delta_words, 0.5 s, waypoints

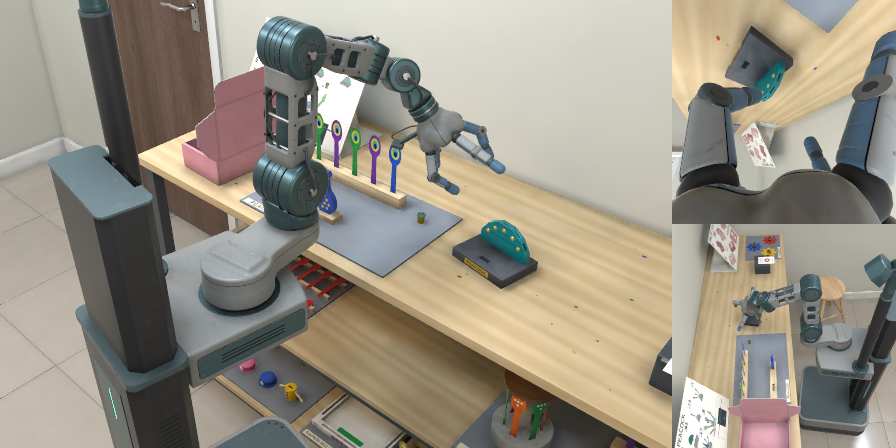R 279 788 1360, 59 79 -12, 70 -44 56, 89, tips 0 -51 158, 124 0 138, 0 57 158, -124 0 138. Base. Camera 973, 0 56 83, 100 1 0

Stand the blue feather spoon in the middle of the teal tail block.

R left 33 up 8 away 28 tipnear 6 ccw 18 tipright 5 close 40t500517499i500500500m500477499r500500500 B500500500
